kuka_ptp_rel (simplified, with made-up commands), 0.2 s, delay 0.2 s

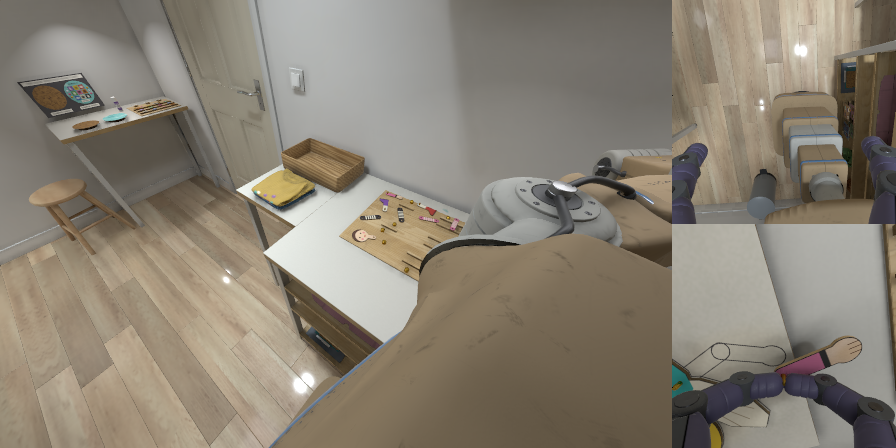R joints 90 131 -111 61 -70 12 37, -126 -715 48, 1 -1 -100, 97 -26 2, 0, tips 0 -9 129, 0 8 130. L joints 156 -1 -138 81 -57 71 -106, 384 143 408, 0 0 -100, 0 -100 0, 126, tips 0 75 146, 0 -74 147. Torso joints 506. Base. Head -50 45. Camera 69 -66 578, 45 -54 -71, -77 -64 0

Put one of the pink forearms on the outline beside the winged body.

R: PTP_REL {A1 0.26, A2 1.09, A3 -2.30, A4 -1.33, A5 1.51, A6 0.95, A7 8.09}
R: GRIP(0.6)
L: PTP_REL {A1 -0.01, A2 -0.07, A3 0.01, A4 -0.06, A5 -0.01, A6 0.04, A7 0.01}
